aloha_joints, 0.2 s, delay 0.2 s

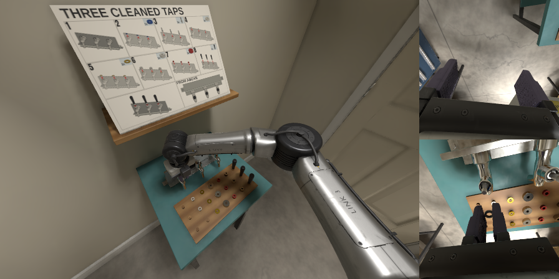R joints 94 18 -98 88 -88 81 -128, 555 -22 944, 4 2 -100, 31 -95 -1, 14. L joints -6 122 27 121 127 -89 40, 357 353 1175, 0 0 -100, 0 -100 0, 94. Torso joints 352. Base. Head -19 44. Camera 238 -26 1425, 68 -23 -69, -32 -95 0
[-0.112, 2.132, 0.479, 2.109, 2.216, -1.549, 0.702, 1.00, 1.645, 0.308, -1.713, 1.534, -1.528, 1.419, -2.239, 0.15, 0.352, 0.000, 0.000, 0.000, -0.329, 0.767]

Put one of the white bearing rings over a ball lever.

[-0.112, 2.131, 0.479, 2.108, 2.216, -1.549, 0.702, 1.00, 1.638, 0.244, -1.705, 1.386, -1.529, 1.423, -2.322, 0.11, 0.352, 0.000, 0.000, 0.000, -0.329, 0.767]
